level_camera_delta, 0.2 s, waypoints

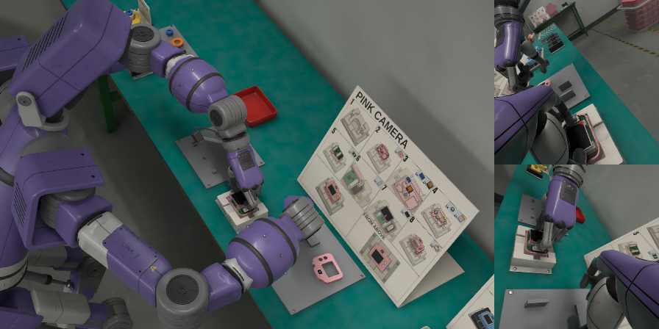R 106 1357 946, 0 100 1, 8 -1 100, 27, tips 16 18 106, 16 77 108, 6 43 74, -10 40 66. L -8 1391 1063, -5 100 -3, -52 0 85, 22, tips 16 -20 107, 17 -71 108, 6 -44 69, -10 -41 61. Base. Camera 1437, 0 76 64, 100 0 0

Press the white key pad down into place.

R500500500500500500501t500500500i500500500m500500500r500501499 L500501500501501501498t500498499i500501499m500500500r500500501 B500500500
